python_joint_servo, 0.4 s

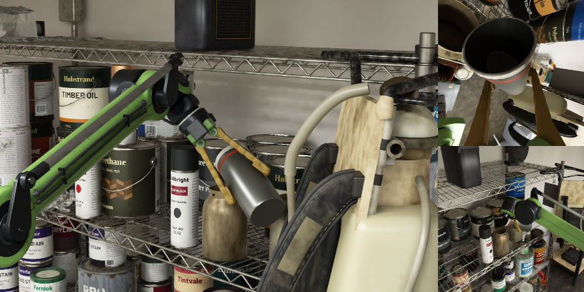R joints -17 12 69 138 -81 -17, 754 39 1661, 34 -58 -74, 49 -56 67, 78. Torso joints 381. Camera -363 -938 1990, 72 68 -17, 69 -72 1
arm.servo_j([-0.301, 0.212, 1.211, 2.403, -1.405, -0.297])
arm.gripper.move(0.078)
torso.move(0.381)

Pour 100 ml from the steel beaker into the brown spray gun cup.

arm.servo_j([-0.337, 0.243, 1.249, 2.285, -1.511, -0.340])
arm.gripper.move(0.069)
